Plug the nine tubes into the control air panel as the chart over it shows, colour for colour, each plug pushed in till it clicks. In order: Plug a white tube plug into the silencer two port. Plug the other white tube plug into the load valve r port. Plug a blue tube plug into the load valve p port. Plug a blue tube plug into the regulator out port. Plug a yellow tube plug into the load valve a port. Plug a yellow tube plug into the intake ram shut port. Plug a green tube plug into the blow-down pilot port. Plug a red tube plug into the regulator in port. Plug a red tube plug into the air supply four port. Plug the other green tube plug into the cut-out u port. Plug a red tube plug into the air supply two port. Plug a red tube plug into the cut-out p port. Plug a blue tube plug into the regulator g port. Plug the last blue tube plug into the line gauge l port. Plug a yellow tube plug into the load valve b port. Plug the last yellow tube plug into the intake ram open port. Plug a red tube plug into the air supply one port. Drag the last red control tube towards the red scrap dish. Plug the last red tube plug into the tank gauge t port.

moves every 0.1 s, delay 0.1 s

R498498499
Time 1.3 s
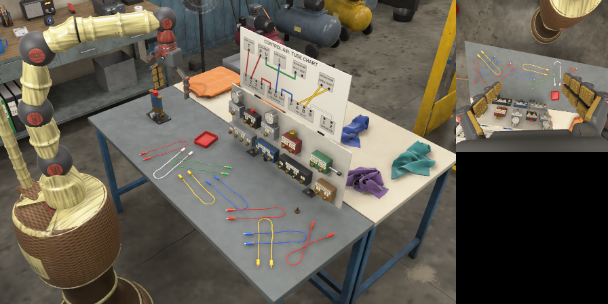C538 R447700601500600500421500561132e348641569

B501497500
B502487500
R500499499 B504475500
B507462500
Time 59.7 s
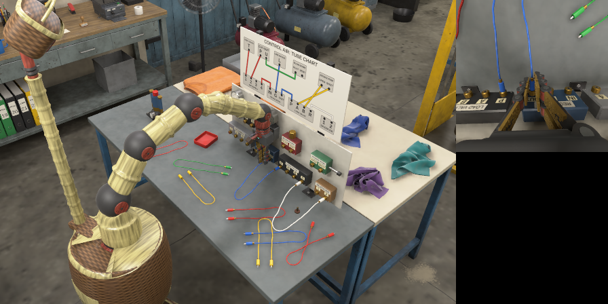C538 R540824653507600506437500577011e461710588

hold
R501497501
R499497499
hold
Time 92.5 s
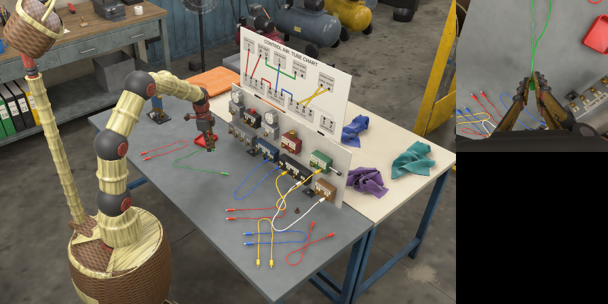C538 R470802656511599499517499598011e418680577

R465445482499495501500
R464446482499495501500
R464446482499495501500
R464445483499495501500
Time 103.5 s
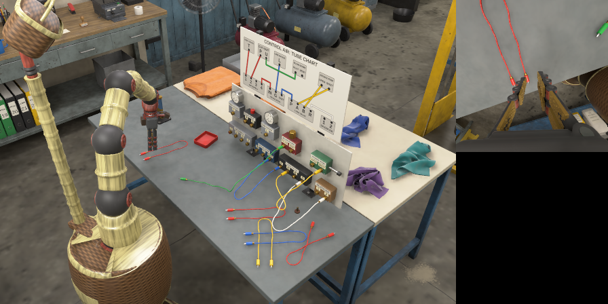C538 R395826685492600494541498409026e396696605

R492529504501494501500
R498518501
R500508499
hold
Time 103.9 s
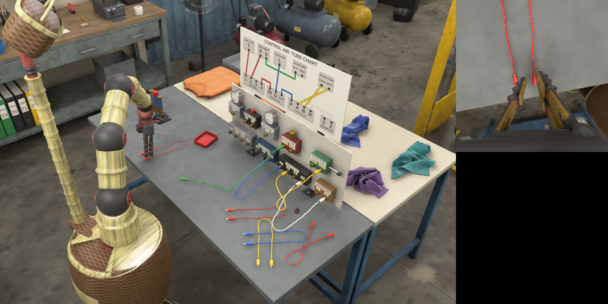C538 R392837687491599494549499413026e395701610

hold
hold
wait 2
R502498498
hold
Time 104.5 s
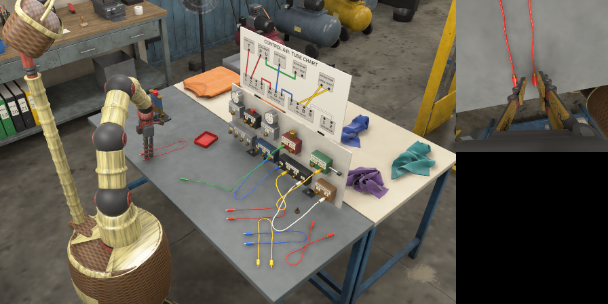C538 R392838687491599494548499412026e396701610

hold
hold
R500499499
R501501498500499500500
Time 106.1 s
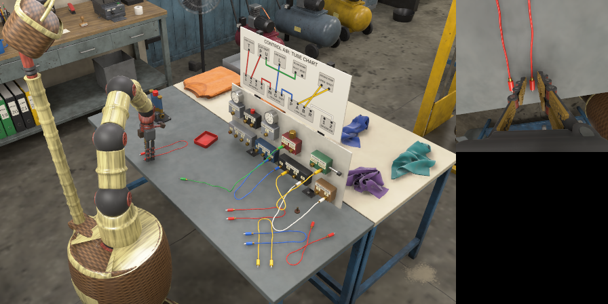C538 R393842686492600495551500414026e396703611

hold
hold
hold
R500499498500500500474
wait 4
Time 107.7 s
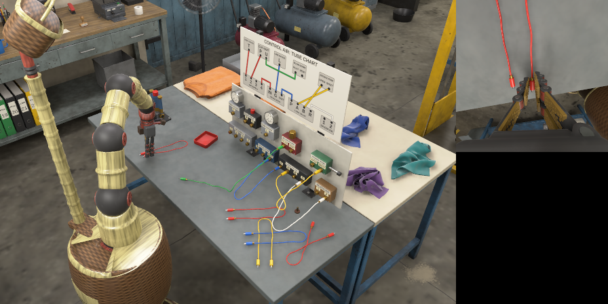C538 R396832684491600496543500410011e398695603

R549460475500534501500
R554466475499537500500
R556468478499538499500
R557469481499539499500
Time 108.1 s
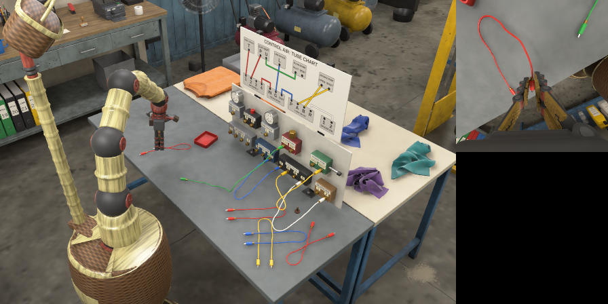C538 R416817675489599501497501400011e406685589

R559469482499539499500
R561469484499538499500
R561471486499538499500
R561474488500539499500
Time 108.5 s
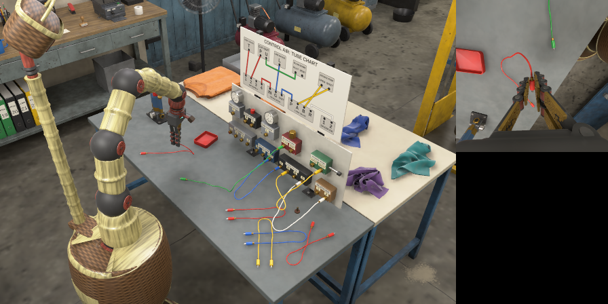C538 R440805668491599506446500416011e413681580

R561478489500539499500
R559486489500539499500
R557494489500539500500
R555502490500539499500
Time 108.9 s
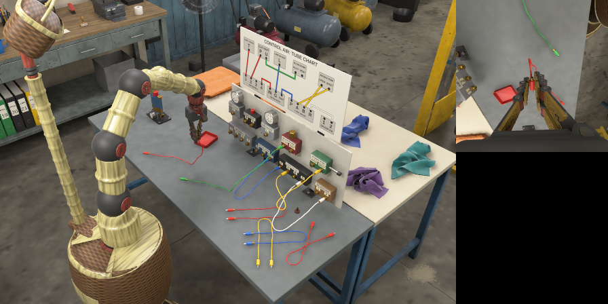C538 R465798664495599509410500457011e421680578

R553509491500539499500
R550516492500539499500
R548521492500539499500
R548525493500539499500
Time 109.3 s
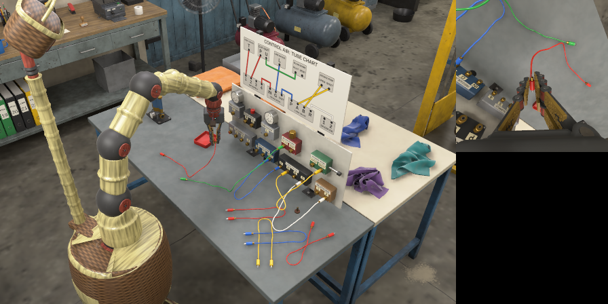C538 R488803661501599510402499518011e430685580

R549528495500539499500
R551529499500538499500
R551530504500535499500
R545528510501526499500
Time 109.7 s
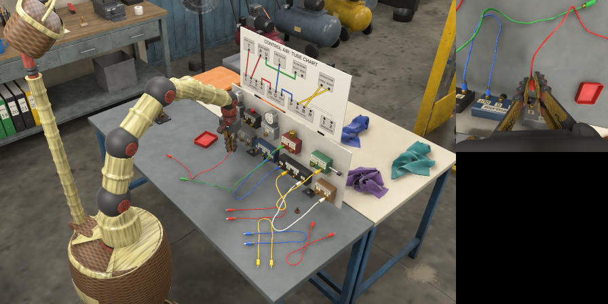C538 R506814660505600508421500561011e443696587

R535523513501516498500
R523515513501509498500
R513508510
R506503505500501499500
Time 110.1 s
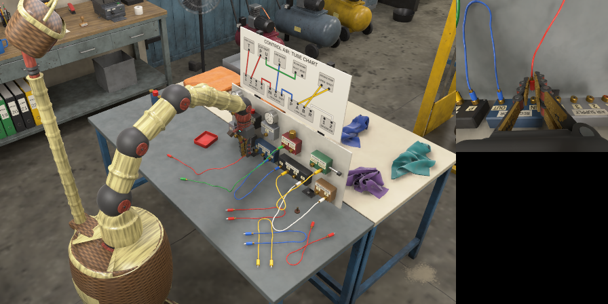C538 R520823666508599506437500577011e450705593

hold
hold
hold
hold
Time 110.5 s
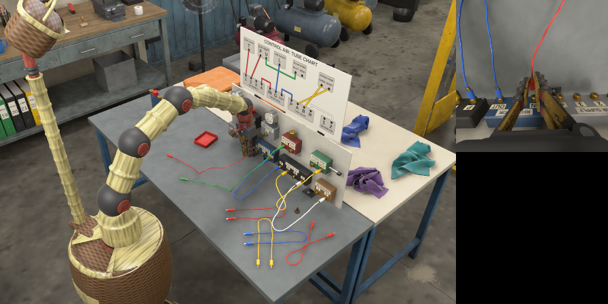C538 R521823666508599506437501577011e451706594

hold
R498499500
hold
hold
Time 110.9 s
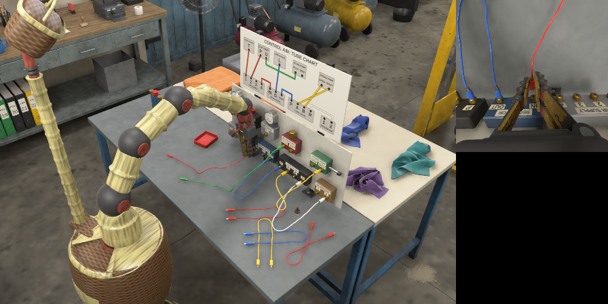C538 R521824666508599506437501577011e450706594

hold
R500498499
R502498500
R503498502
R504498503
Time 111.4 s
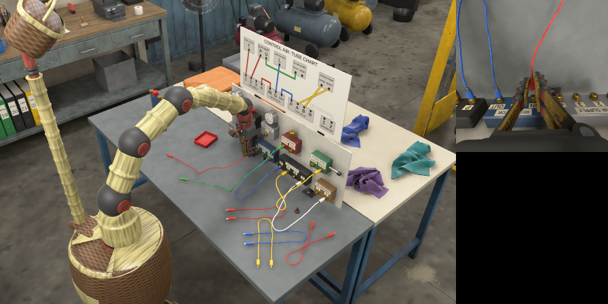C538 R521824667508599506437501577011e451706594

R504498504
R504498503
R504498502
R504498502
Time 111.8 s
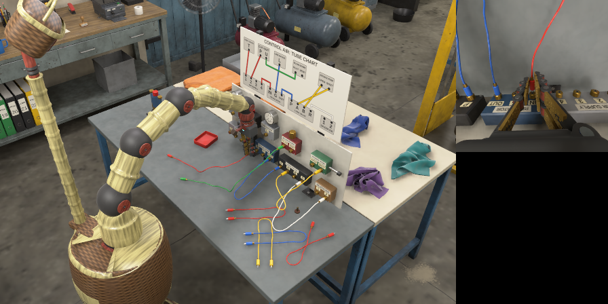C538 R523824669508599506437501577011e452708595

R504497503
R504497503
R506497504
R507496504
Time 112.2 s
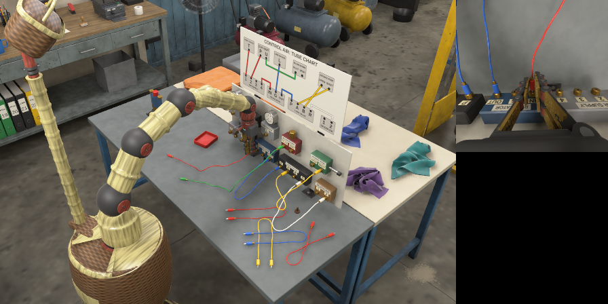C538 R524824670507600505437501577011e453710596

R508496505
hold
hold
hold
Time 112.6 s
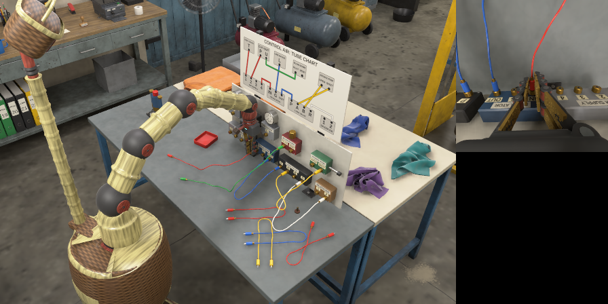C538 R525824670507600505436501577011e454711597

R502497500
R500497498
R499497498
hold
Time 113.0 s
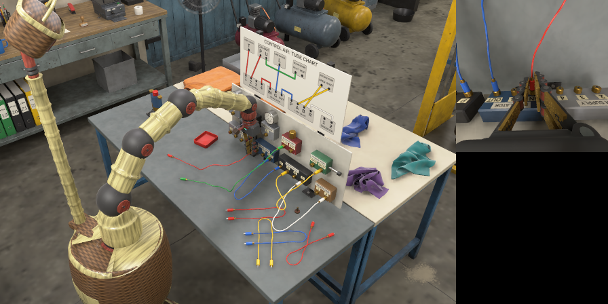C538 R525824670508599506436500577011e454710597

hold
R500497498501500500515
hold
hold
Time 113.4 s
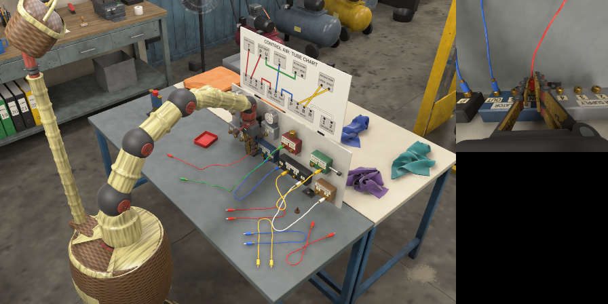C538 R525824670508599507436500577011e454710596

hold
hold
R499498499
hold
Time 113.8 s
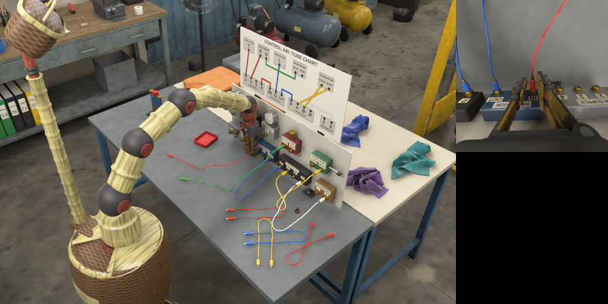C538 R525823670508599507436500577026e453709596

hold
R496495496
R490489491
R480483483
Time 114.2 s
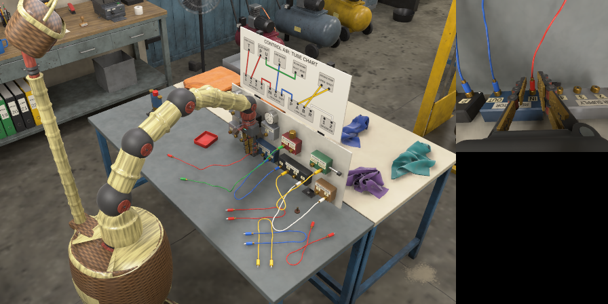C538 R524822669508599507436500577026e452707595

R468480473
R457483467499499500500
R449487466499496500500
R443494476499489501500
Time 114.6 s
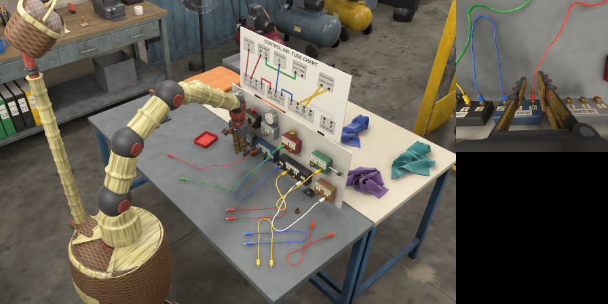C538 R508816657509599507435500576026e440693585

R439499492499478501500
R439502508499470501500
R441503519499465501500
R443504524499463501500
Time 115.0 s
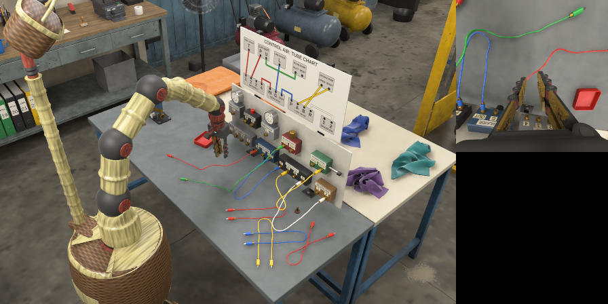C538 R483816658506599509411501546026e428687582

R445505526500462501500
R446504526500462501500
R446504526500462501500
R446504526500462501500
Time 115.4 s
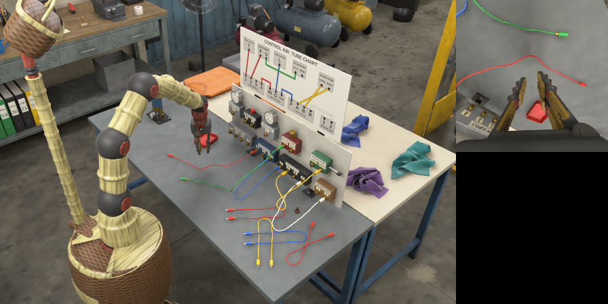C538 R461818669501599510400501495026e421687587

R446505526500462502500
R446504527500462502500
R446504527500462501500
R447509526501463501500
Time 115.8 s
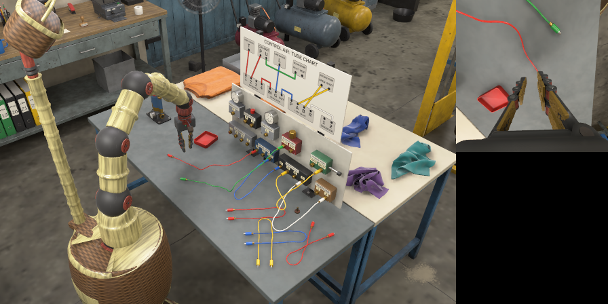C538 R439821680495600508417500444026e414690594

R449517524501465501500
R460526518500472501500
R475531512500482501500
R489529505501491501500
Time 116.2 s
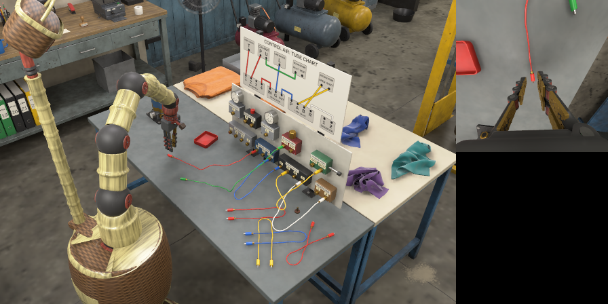C538 R422831689492600505445500416026e409697604

R497522500
R500512498
hold
hold
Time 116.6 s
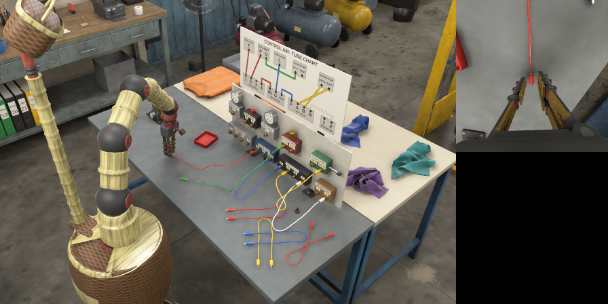C538 R421837689491599505447500415026e410700606

hold
hold
hold
R501498499
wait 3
R501499499
R503501498
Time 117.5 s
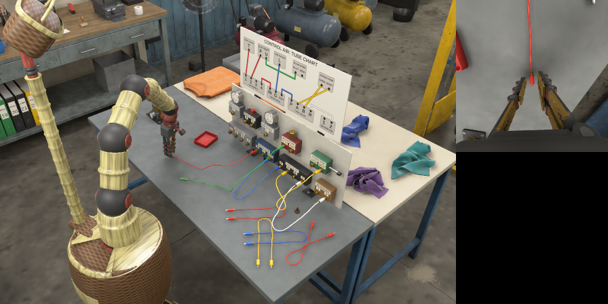C538 R422837689491599505447500415026e410700607

R504502497500499500500
R503503497
R501503498500499500500
R500504499
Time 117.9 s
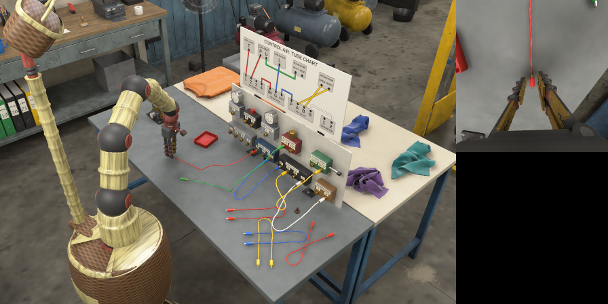C538 R423839688491599505448500415026e411701607

R500504499
R500505498
R500504498
R500504498
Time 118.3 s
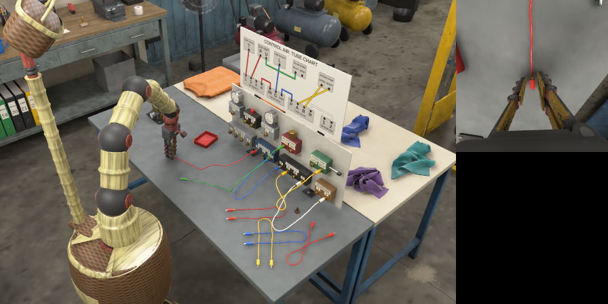C538 R423842688491599505448500414026e411703608

hold
R500498499
hold
hold
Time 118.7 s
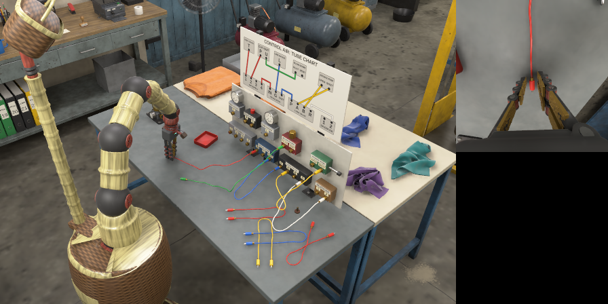C538 R423842689491600505448500414026e411703608

hold
hold
hold
R500499499500500500474
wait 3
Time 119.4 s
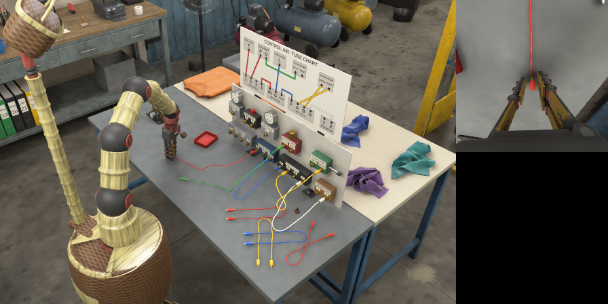C538 R423842689491600505448500414026e411703609

hold
hold
hold
hold
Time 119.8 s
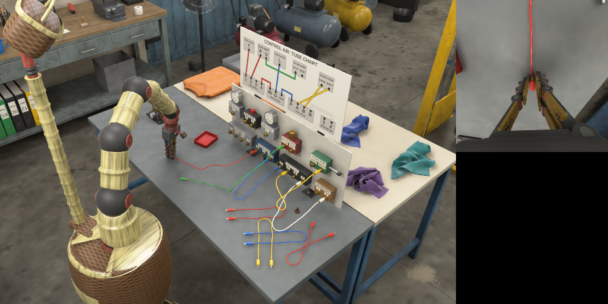C538 R423842689491600505448500414012e411703609

hold
hold
R501488498
R501475498501501500500
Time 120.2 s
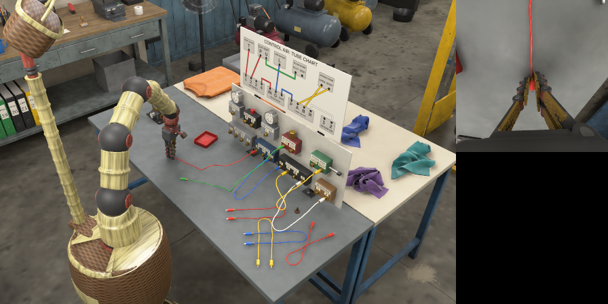C538 R423842689491600505448500414011e411702608

R505457498501504500500
R510446497500508500500
R520439496499515500500
R529440493499521500500
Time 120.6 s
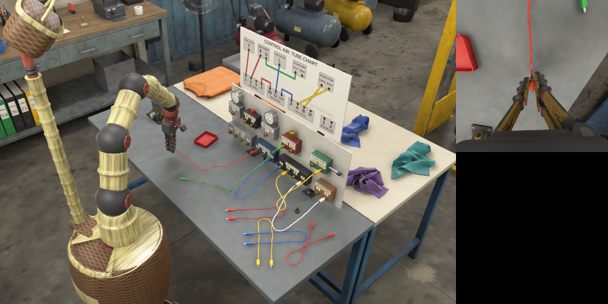C538 R425825688492599507442501419011e410693599

R537443492500528500500
R541446491500532500500
R544447490499534500500
R545448490499535500500
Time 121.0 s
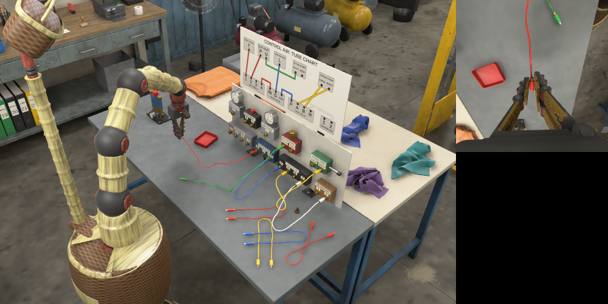C538 R440802685495599510415501448011e413684589

R548456490500536500500
R551466489500538500500
R555486488500538500500
R556505488500538499500
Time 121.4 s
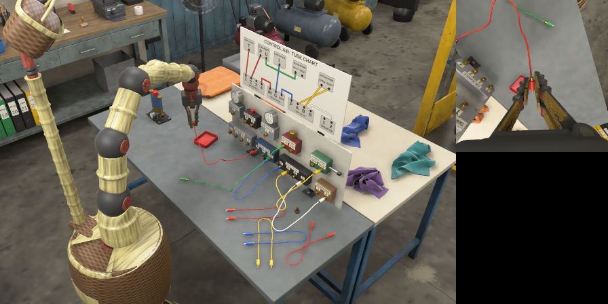C538 R460786681499599511400500497011e419682584

R554526487499536499500
R551537488500533499500
R549545489500531499500
R548545490501530499500
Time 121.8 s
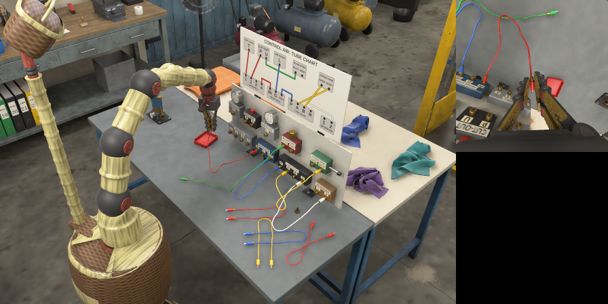C538 R482798677504600509411500545011e429689589

R547545493501527499500
R546542498501523499500
R540537505500516499500
R532529510500509499500
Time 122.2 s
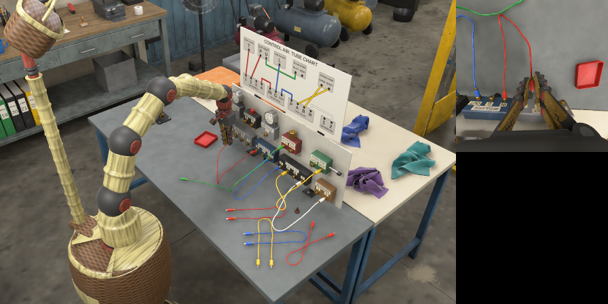C538 R501816675507600507433500574011e441701596

R522519511
R513511508501501499500
R505504504
hold
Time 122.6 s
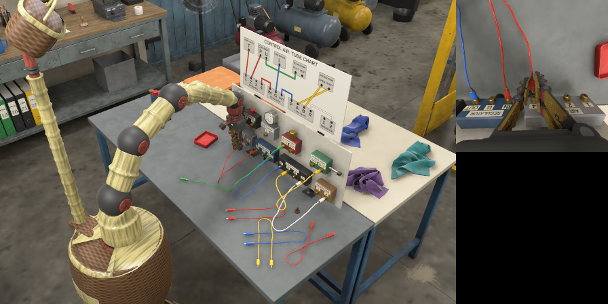C538 R510823680508600506437500577011e446708600

hold
hold
hold
hold
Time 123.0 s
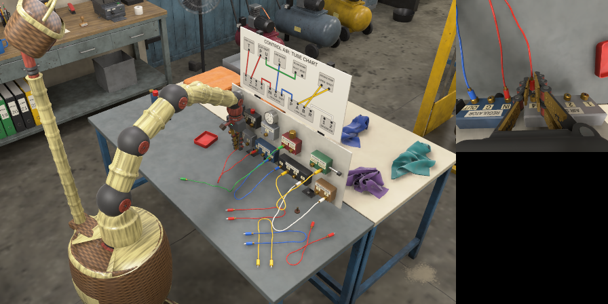C538 R510824680508599506437500577011e446708600

hold
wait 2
R500499499
R502499501499500501500
R504498502498500502500
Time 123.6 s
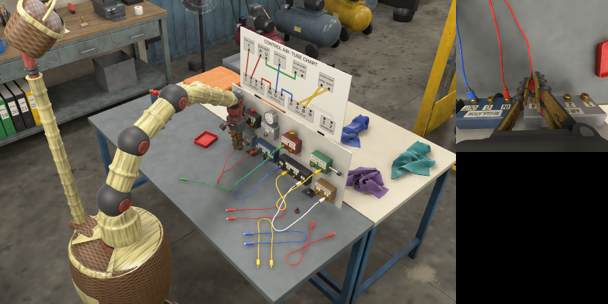C538 R510824680508600506437500577011e446708601

R505498503498500502500
R504498503499500502500
R504498503
R504498502
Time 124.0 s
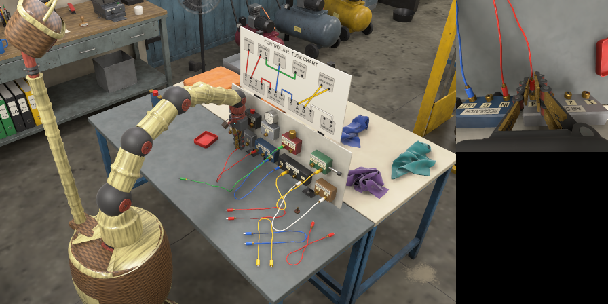C538 R512824682505600504437500577011e448712603

R505497502
R505497502
R506497503
R506497503
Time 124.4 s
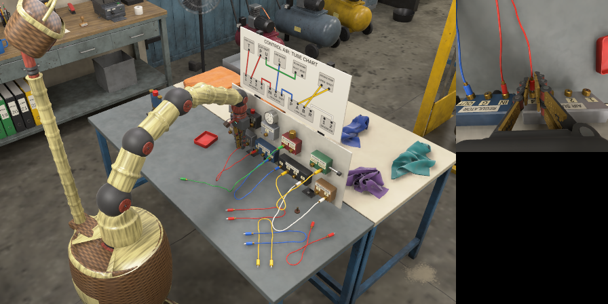C538 R513824683504600503436500577011e450714604

R507497504
R507497504
R507497504
hold
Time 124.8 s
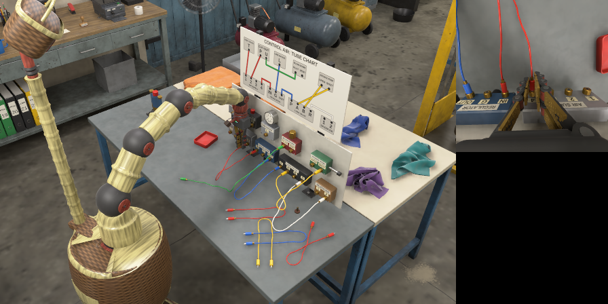C538 R514824684505600504437500577011e450715605

hold
hold
R501496499
R500496498
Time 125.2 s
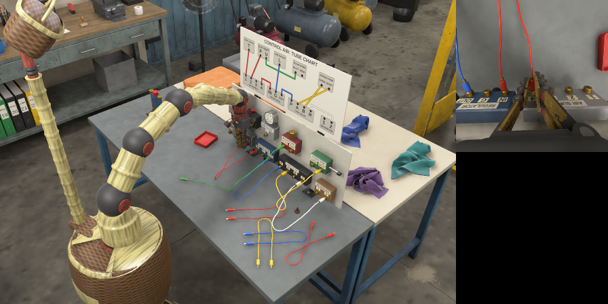C538 R514824684506600504436500577011e450714605

hold
hold
R499498498500500500500
hold
hold
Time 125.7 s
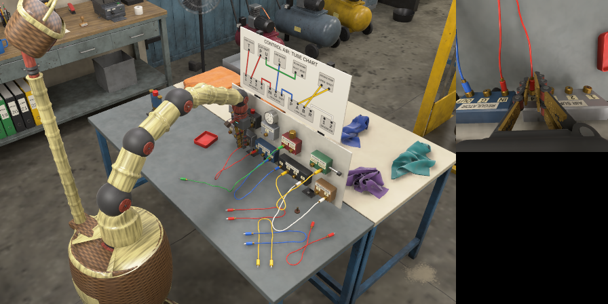C538 R514824684506600504437500577011e450714604

hold
R500498498500500500515
hold
hold
hold
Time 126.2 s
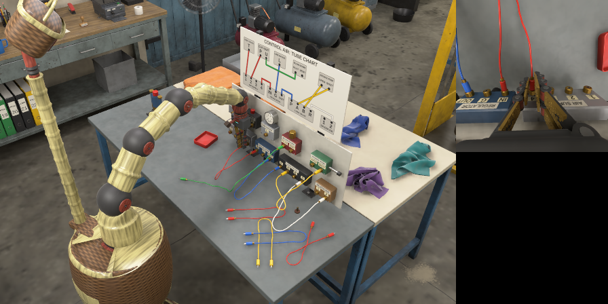C538 R514824684506600504436500577013e450714604

hold
hold
R499498498
R494492494500500501500
